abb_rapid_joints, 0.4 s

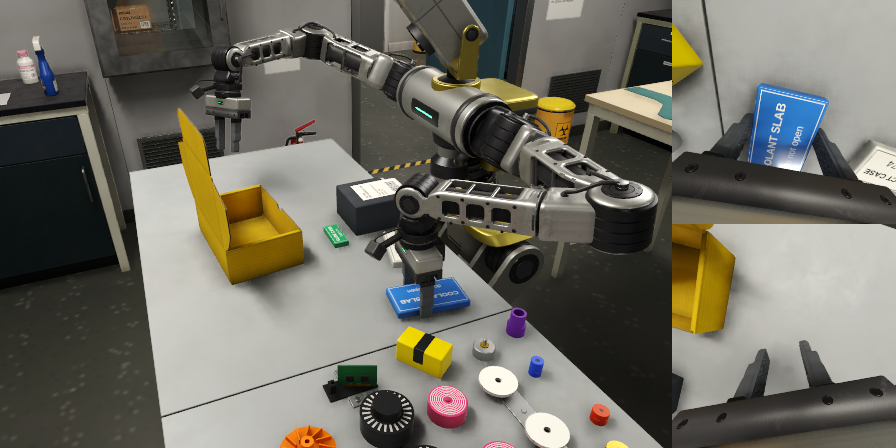R joints 116 57 -112 91 -71 77 -4, 502 -286 127, 16 19 -97, 58 -81 -6, 40. L joints 117 84 -124 138 -92 85 46, 272 302 17, -5 1 -100, -12 -99 0, 75. Torso joints 346. Base. Camera 659 970 623, -28 -81 -51, -94 34 -2
T_ROB_R: MoveAbsJ [116.2,56.6,-111.7,90.9,-71.3,77.0,-3.7], vmax, fine, tool0;
T_ROB_R: g_MoveTo 40.1;
T_ROB_L: MoveAbsJ [117.1,84.4,-124.3,138.2,-91.7,85.4,46.2], vmax, fine, tool0;
T_ROB_L: g_MoveTo 75.2;
Set_torso [345.9];
Set_base [0.0,0.0,0.0];

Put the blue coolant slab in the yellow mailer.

T_ROB_L: MoveAbsJ [119.2,67.6,-115.8,133.7,-79.0,85.1,52.7], vmax, fine, tool0;
T_ROB_L: g_MoveTo 71.2;
Set_base [0.1,0.0,0.0];
